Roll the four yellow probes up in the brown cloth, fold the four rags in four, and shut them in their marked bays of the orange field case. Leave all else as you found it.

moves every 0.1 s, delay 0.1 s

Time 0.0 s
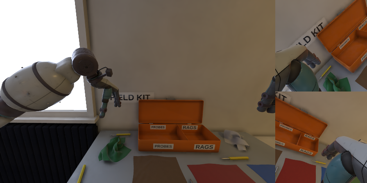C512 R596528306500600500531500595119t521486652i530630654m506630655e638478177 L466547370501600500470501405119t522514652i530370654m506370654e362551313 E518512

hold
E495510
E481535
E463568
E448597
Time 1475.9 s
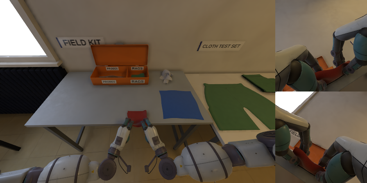C545 R509651326469549582484413546001t523550651i530572654m506572654e635601276 L488652326529549582484587454000t522450652i529429654m505430653e359617247 E500545

R500482508490500499500e509481505 L500480508490500501500
R500474514487500499500e511474508 L500473514487500501500
R501469520484500499500e512468510 L500468519485501500500e491478521
R500466525484500500500e511466512 L500466524485501500500e492476526
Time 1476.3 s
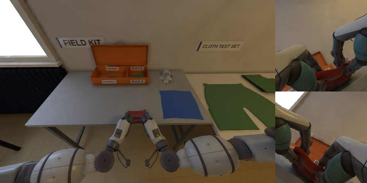C545 R509643330470561574482421558001t523550651i530571654m506571654e638595278 L488644330529561574484579441000t522451652i529429654m505430653e357612250 E500545

R500466529486500500500e509465514 L500466528485500500500e495476529
R500468531487500500500e506466514 L499469530486500500500e497477529
R500468531488500500500e505466515 L500469530488500500500e498476530
R500470532489500500500e503466514 L499471531489500500500e500476530
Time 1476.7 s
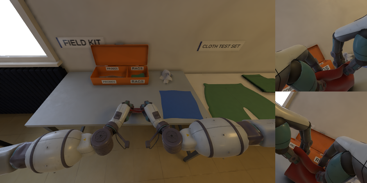C545 R508631341470574560482434573001t523550652i530571654m506571654e642581283 L488631341529574561484566427000t522451652i529430654m505430653e355603261 E500545

R500471534491500500500e501468514 L500472533491500500500e501476529
R500474535492500500500e499469514 L500474534491500500500
R500475536492500500500e498470513 L500475535492500500500
R500475536492500500500e497471513 L499475535492500500500
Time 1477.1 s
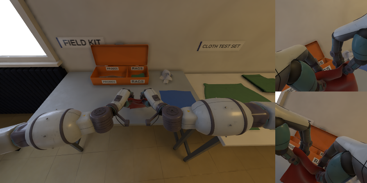C545 R508620355470581550482444581001t523550652i530571654m506571654e642568289 L488620355529581550484556419000t522451652i529430654m505430653e355593273 E500545

R500475536493500500500t501518493e496472513 L499476535493500500500
R500477536494500500500e495476512 L499478536494500500500
R500478538495500500500e493477512 L499479538495500500500
R500483539496500500500e492480512 L500483539496500500500
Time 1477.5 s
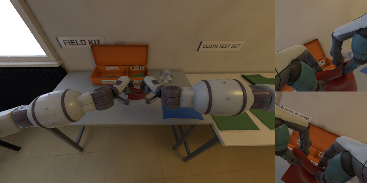C545 R508610369470586541482452586001t523550652i530571654m506571654e641557294 L488611369529586543484548414000t522451652i529430654m505430653e357584283 E500545

R501486540e491483512 L499486540
R500487540498501500500e490485513 L500487540499500500500
R500486540e489486513 L499487540499500500500
R500486540499500500500e489487512 L499486540498500500500
